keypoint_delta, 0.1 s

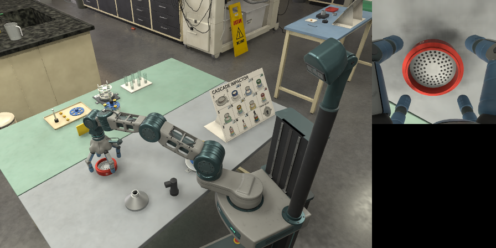R -423 1017 1037, 1 100 0, -77 0 -64, 128, tips 0 -73 158, 73 0 157, 0 74 158, -74 0 158. Base. Camera 1063, -1 61 80, 100 2 0

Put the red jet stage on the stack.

R498518502486500489513500512t500512500i488500500m500489500r512500500 B500500500
